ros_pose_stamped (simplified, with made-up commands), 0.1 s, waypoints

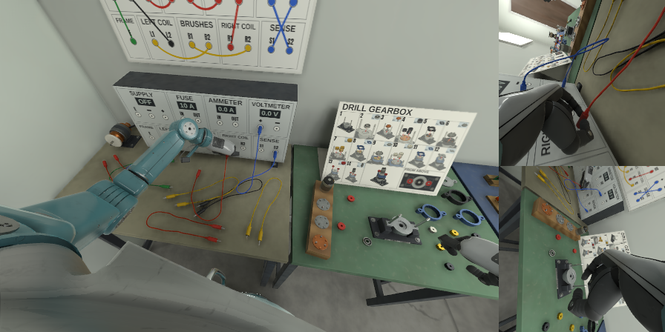R 376 -371 163, 30 -26 -92, 66 75 0, 11, tips 18 28 106, 17 66 108, 6 43 74. L 560 292 68, 49 11 -87, -21 98 0, 2, tips 19 -34 106, 18 -57 108, 7 -45 63. Base. Head 21 51. Camera 110 28 618, 59 23 -77, 36 -93 0
right_pose: {position: {x: 0.3758, y: -0.3711, z: 0.1626}, orientation: {x: 0.343, y: 0.918, z: -0.069, w: 0.188}}
right_gripper: {position: 0.0111}
right_thumb: {thumb_x: 0.0179, thumb_y: 0.0282, thumb_z: 0.1064}
right_index: {index_x: 0.0174, index_y: 0.0657, index_z: 0.1078}
right_middle: {middle_x: 0.0064, middle_y: 0.0430, middle_z: 0.0736}
left_pose: {position: {x: 0.5603, y: 0.2924, z: 0.0679}, orientation: {x: -0.099, y: 0.961, z: 0.028, w: 0.257}}
left_gripper: {position: 0.0020}
left_thumb: {thumb_x: 0.0185, thumb_y: -0.0340, thumb_z: 0.1065}
left_index: {index_x: 0.0185, index_y: -0.0569, index_z: 0.1077}
left_middle: {middle_x: 0.0067, middle_y: -0.0450, middle_z: 0.0625}
base: {forward: 0.0000, left: 0.0000, turn_left: 0.000}
head: {pan: 0.370, tilt: 0.882}

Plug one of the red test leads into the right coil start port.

right_pose: {position: {x: 0.3757, y: -0.3711, z: 0.1625}, orientation: {x: 0.337, y: 0.920, z: -0.067, w: 0.189}}
right_gripper: {position: 0.0105}
right_thumb: {thumb_x: 0.0184, thumb_y: 0.0283, thumb_z: 0.1067}
right_index: {index_x: 0.0174, index_y: 0.0657, index_z: 0.1071}
right_middle: {middle_x: 0.0063, middle_y: 0.0433, middle_z: 0.0735}
left_pose: {position: {x: 0.5640, y: 0.2939, z: 0.0639}, orientation: {x: -0.076, y: 0.963, z: 0.020, w: 0.258}}
left_gripper: {position: 0.0000}
left_thumb: {thumb_x: 0.0187, thumb_y: -0.0391, thumb_z: 0.1041}
left_index: {index_x: 0.0194, index_y: -0.0514, index_z: 0.1044}
left_middle: {middle_x: 0.0067, middle_y: -0.0446, middle_z: 0.0629}
base: {forward: -0.0001, left: 0.0001, turn_left: 0.000}
